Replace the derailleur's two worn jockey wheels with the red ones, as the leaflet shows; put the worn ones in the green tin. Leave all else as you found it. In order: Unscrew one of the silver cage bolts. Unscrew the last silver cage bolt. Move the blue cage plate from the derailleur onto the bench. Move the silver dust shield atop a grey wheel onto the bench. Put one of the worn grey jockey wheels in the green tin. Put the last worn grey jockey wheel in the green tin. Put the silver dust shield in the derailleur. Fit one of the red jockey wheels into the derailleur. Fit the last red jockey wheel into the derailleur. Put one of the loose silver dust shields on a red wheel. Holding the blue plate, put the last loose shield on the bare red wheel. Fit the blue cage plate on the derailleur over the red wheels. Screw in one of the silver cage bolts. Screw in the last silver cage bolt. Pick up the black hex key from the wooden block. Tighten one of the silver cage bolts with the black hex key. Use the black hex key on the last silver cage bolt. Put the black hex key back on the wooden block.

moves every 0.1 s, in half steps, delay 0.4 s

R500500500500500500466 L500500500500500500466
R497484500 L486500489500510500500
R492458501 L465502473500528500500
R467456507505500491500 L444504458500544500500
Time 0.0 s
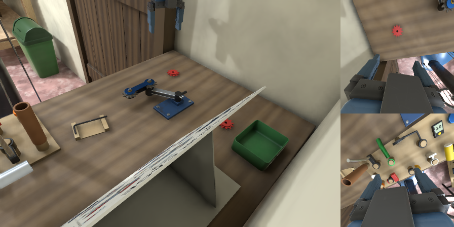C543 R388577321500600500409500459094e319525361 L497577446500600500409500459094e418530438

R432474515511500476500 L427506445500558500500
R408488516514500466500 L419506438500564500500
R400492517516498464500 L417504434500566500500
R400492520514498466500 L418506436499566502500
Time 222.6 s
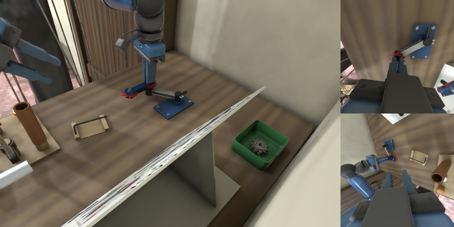C543 R441562346556569546452572450030e364545382 L486597393500600500534500406007e441544459

L500498500500616500500
L500498500500616500500
L500498500500616500500
L500498500500614500500
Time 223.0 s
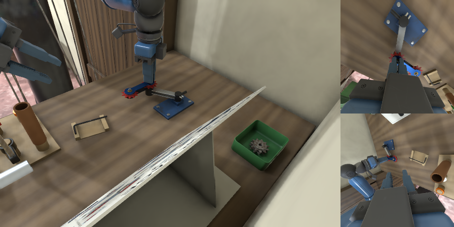C543 R441562346556569546452572450030e364545382 L486597393500600500448500415007e441544459

L500498500500616500500
L500498500500616500500
L500498500500616500500
L500498500500616500500
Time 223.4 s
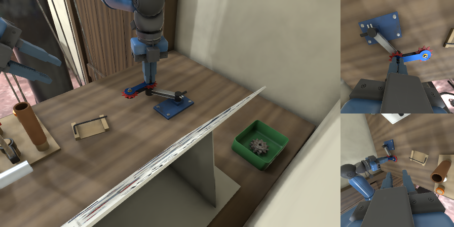C543 R441562346556569546452572450030e364545382 L486597393500600500401500486007e441544459

L500498500500616500500
L500498500500616500500
L500498500500616500500
L500498500500616500500
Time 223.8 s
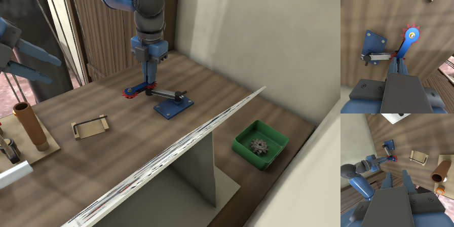C543 R441562346556569546452572450030e364545382 L486597393500600500427500569007e441544459

L500498500500616500500
L500498500500608500523
L500498500500570500500
L500498500500520500500
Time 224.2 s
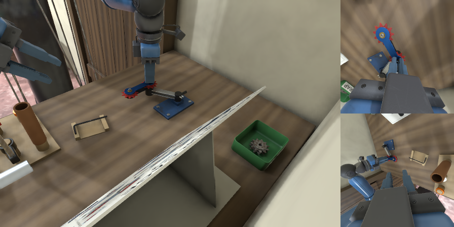C543 R441562346556569546452572450030e364545382 L486597393500600500508500600007e441544459

L500498500500458500500
L500498500500408500500
L500498500500388500500
L500500500500384500500
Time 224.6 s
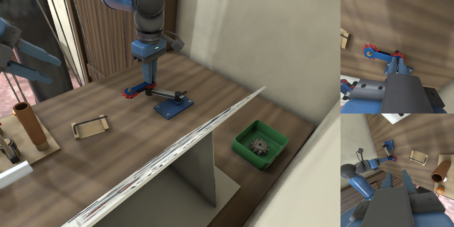C543 R441562346556569546452572450030e364545382 L486597393500600500566500575007e441544459

L499500502500384500500
L499500502500384500500
L500500500500382500500
L500500500500384500500
